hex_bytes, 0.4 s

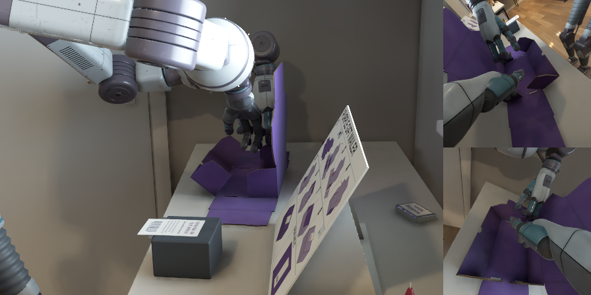R 32 443 1503, -6 99 -14, 45 15 88, 0, tips 83 118 98, 33 100 130, 7 105 137. L 100 460 1740, 2 98 19, -2 -19 98, 0, tips 83 -118 98, 33 -101 130, 8 -105 138. Base. Camera 543, -1 27 96, 100 4 0

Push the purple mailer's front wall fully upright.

99240378780A7AA5E6FFF800800800800800800800800800800800800800800800FFF8008008008008008007F18097FB800800800
